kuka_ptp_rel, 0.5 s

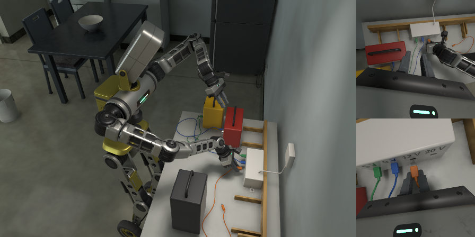R joints 69 -7 -101 50 -133 51 64, 588 83 46, 55 13 -83, 22 -98 0, 16. L joints 126 63 -112 128 -101 69 59, 449 218 338, 57 -8 -82, -14 -99 0, 26. Torso joints 452. Base. Camera 766 -923 1274, -34 67 -66, 90 43 -3

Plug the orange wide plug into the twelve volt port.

R: PTP_REL {A1 -0.14, A2 -0.77, A3 0.27, A4 -2.22, A5 0.83, A6 -0.82, A7 -1.57}
R: GRIP(0.0)
L: PTP_REL {A1 -0.09, A2 -0.13, A3 0.06, A4 -0.17, A5 0.01, A6 -0.01, A7 -0.04}
